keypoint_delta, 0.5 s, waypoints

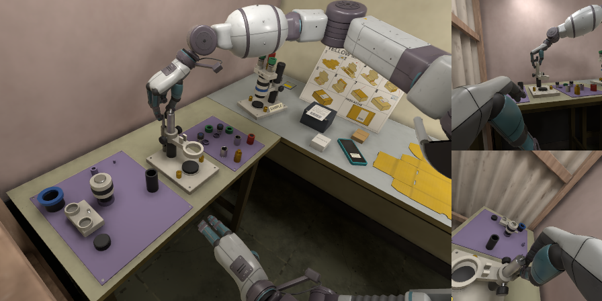R -140 466 683, -10 100 -1, -80 -8 -59, 0, tips 23 46 153, 25 70 155, 9 56 79. L 87 605 341, -5 73 68, 78 46 -43, 119, tips 21 14 152, 30 -130 154, 6 -130 154. Base. Camera 636, 8 65 75, 99 -13 0

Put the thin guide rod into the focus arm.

R500509500500500499500500499t504516495i501486495m500499501 L500500500t500500500i500500500m500500500 B500500500
